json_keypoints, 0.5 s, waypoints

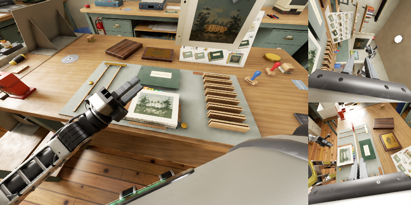R 438 -396 375, 36 61 -71, 86 -51 0, 3. L 358 -61 207, 36 -89 26, -21 19 96, 30. Base. Head -20 52. Camera 111 -26 433, 58 -21 -79, -34 -94 0
{"right": {"points": [394.9, -469.3, 459.5, 427.8, -390.2, 374.6, 447.9, -402.1, 374.5]}, "left": {"points": [314.7, 46.2, 175.8, 353.1, -56.2, 231.1, 363.8, -65.9, 183.5]}, "base": [0.0, 0.0, 0.000], "head": [-0.350, 0.907]}

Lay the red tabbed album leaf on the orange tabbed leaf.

{"right": {"points": [431.0, -432.0, 410.3, 438.8, -331.0, 345.1, 453.0, -340.8, 334.8]}, "left": {"points": [314.6, 46.2, 175.8, 353.1, -56.2, 231.0, 363.7, -65.8, 183.4]}}
